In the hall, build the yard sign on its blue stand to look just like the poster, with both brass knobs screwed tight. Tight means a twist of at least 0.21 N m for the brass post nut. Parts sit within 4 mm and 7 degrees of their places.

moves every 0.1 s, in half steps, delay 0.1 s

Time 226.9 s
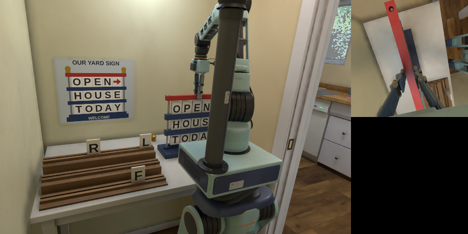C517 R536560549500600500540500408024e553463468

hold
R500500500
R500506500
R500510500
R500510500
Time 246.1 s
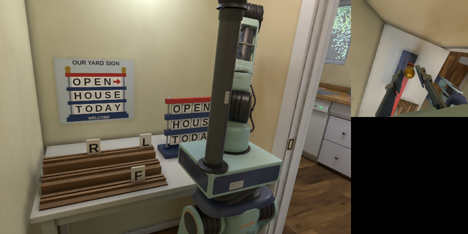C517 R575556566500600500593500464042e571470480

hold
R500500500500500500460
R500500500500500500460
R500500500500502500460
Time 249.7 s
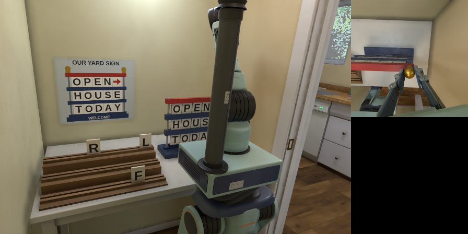C517 R574556566499600500582500558030e546472485

R502500498500596498512
R502500500500560498500
R502500500500522498500
hold
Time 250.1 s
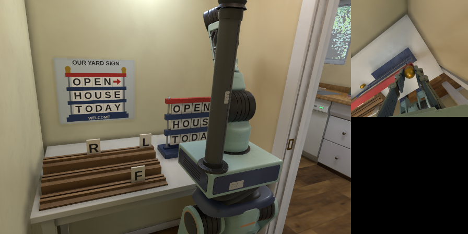C517 R574556566499600500600501505030e542474486

hold
hold
R498500500500498500500
hold
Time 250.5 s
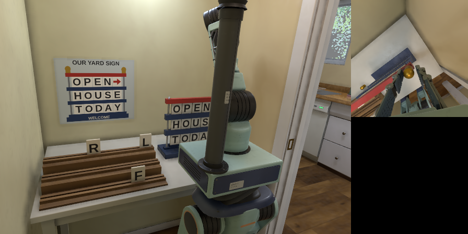C517 R575556566500600500600500505042e542474486

hold
hold
R500500500500456500500
R500500500500412500500
R500500498500400500500
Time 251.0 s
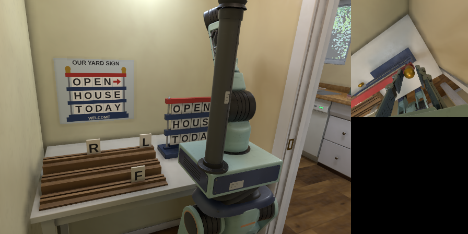C517 R574556566500600500598500519042e542474485

R500500500500398500500
R500500500498398500500
R500500500498398500500
R500500500500398502500
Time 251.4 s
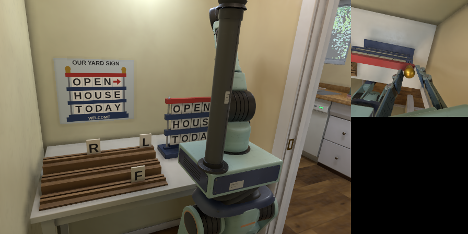C517 R575556566500600500557500582042e547472484

R500500500500398502500
R500500500500396500500
R500500500500398500500
R500498500498398500500
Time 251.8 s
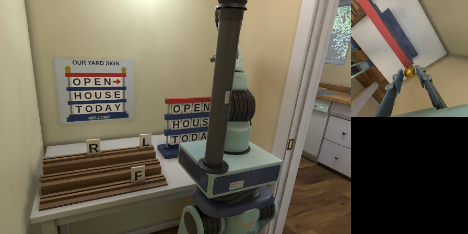C517 R575556566500600500473500596042e552470482

R500500500498396500500
R500500502500400502500
R500500500500396502500
R500500500500396500500
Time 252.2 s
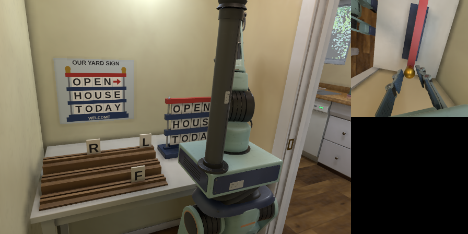C517 R574556566500600500418500557042e555470482

R500500500500396500500
R500500500498396500500
R500500500498396500500
R500500500500398500500
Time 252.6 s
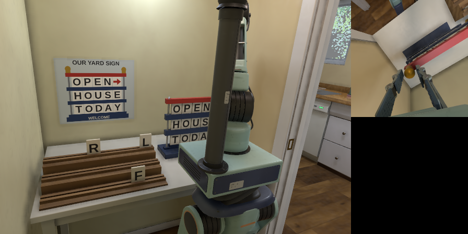C517 R575556566500600500402501481042e559470481

R500500500500400502500
R500500500500398502500
R500500500500396500500
R500500500500396500500
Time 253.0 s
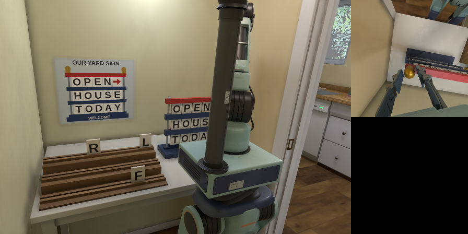C517 R575556566500600500443500418042e563469481

R500500500500398500500
R500500500500398500500
R500500500500398500500
R500500500500398500500
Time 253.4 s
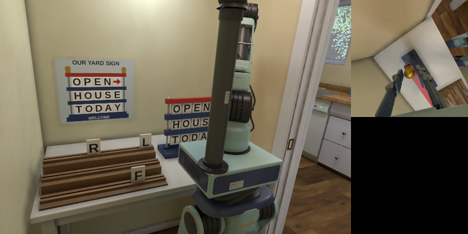C517 R575556566500600501528501404042e567470480

R500500500498396500500
R500500500498396500500
R500500500500404502500
R500500500500442500500
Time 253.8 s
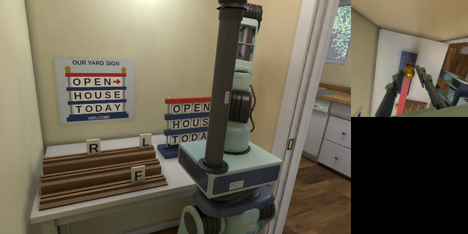C517 R575556566500600500588500452042e571470480

R500502500500482500500
hold
R500500500500500500460
R500500500500500500460
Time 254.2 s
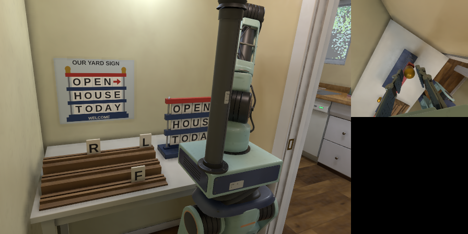C517 R575556566500600500594500467042e571470480

R500500500500500500460
R500500500500500500467
hold
hold
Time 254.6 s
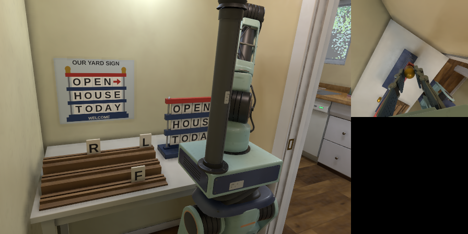C517 R575556566500600500595500468030e571470480

R500500500500544500500
R500500500500588500500
R500500500500604500500
R500500500502604500500
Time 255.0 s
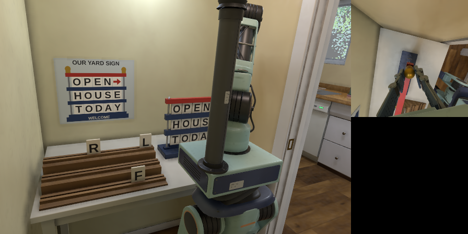C517 R575556566499600500573500431030e570470480

R500500500502602498500
R500500500500602500500
R500500500500602500500
R500500500500604500500
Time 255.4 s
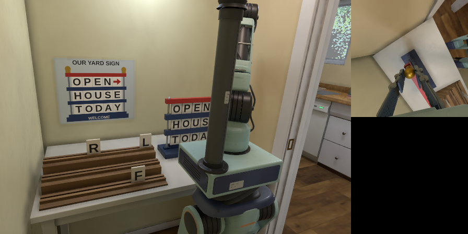C517 R575556566500600500493500400030e565470480

R500500500500604498500
R500500500500604498500
R500500500500604498500
R500500500502604500500
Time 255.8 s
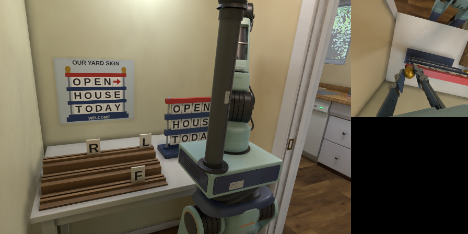C517 R574556566500600500424500435030e561470481

R500500500502602498500
R500500500500604498500
R500500500500604498500
R502500500502604498500
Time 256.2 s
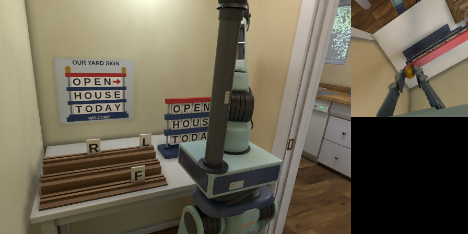C517 R574556566500600500400500498030e558470482

R502500500500602498500
R502500500500602498500
R502500500500602498500
R502500500500602498500
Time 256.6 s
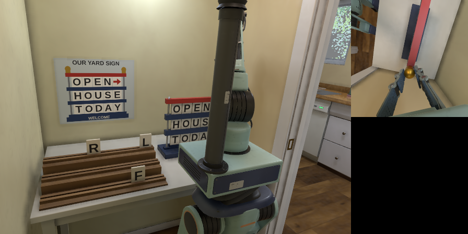C517 R574556566500600500435500576030e554470482

R502500500500602498500
R502500500500602498500
R502500500500604498500
R502500500500602500500
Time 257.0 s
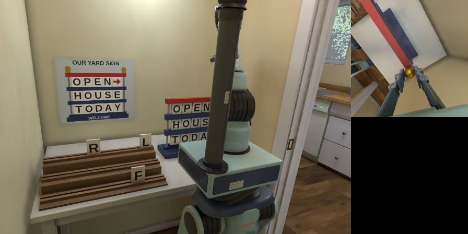C517 R574556566500600500508500600030e550471483

R502500500500602500500
R502500500500604498500
R502498498500604498500
R502498498500602498500
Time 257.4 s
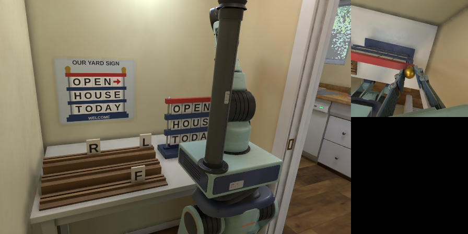C517 R574556566499600500576501565030e546472485

R502498498500604498500
R502498498500598498512
R502498498500558498500
R500500500500518498500
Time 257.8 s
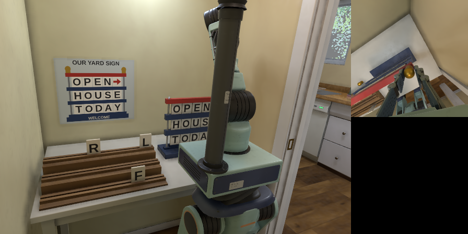C517 R575556566500600500600500506041e542474486

R498502500500502500500
hold
R500500500
hold
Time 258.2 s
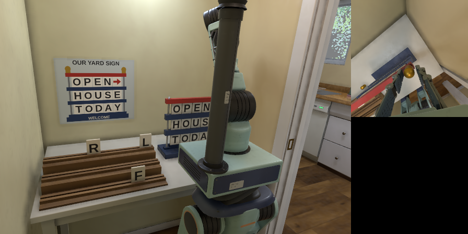C517 R575556566499600500600501505042e542474486

hold
hold
R500500500500456500500
R500500500500414500500
R500500500500398500500
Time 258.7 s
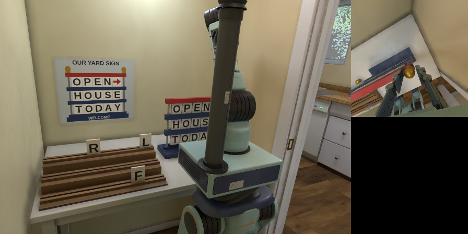C517 R575556566500600500593500536042e544473485

R500500500500398500500
R500500500500396500500
R500500500498398502500
R500500500498398502500
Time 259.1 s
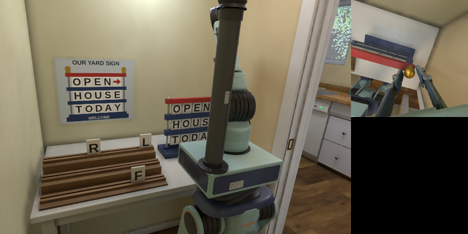C517 R575556566500600500540500592042e548472484

R500500500500396500500
R500500500500398500500
R500500500500398500500
R500500502500400502500
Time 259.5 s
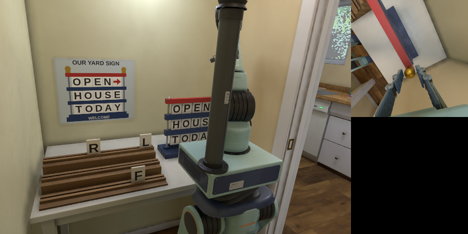C517 R575556566501600500473501596042e551471483

R500500500500398502500
R500500500500396500500
R500500500498396500500
R500500500498400500500
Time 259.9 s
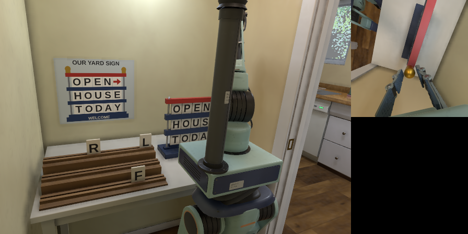C517 R575556566500600500413500549042e555470482

R500500500500396500500
R500500498500398502500
R500498500500398500500
R500500502500396500500
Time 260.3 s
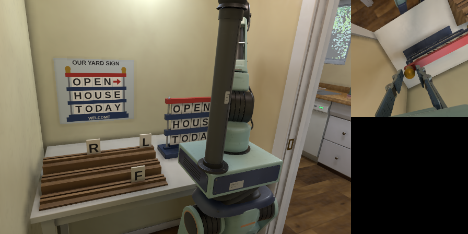C517 R575556566500600500407500464042e560469481

R500500500500396500500
R500500500498398500500
R500500500498398500500
R500500500500396500500
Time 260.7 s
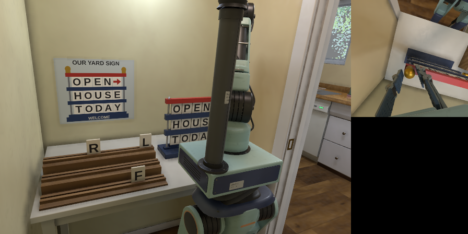C517 R574556566500600500451500413042e562469481

R500500500500396502500
R500500500500398502500
R500502500500398500500
R500500500500398500500
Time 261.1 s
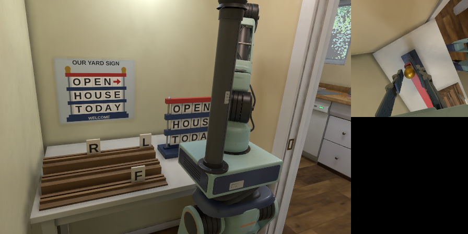C517 R575556566500600500528501404042e566470480

R500498500500398500500
R500500500500398500500
R500502500498404500500
R500500500498440500500
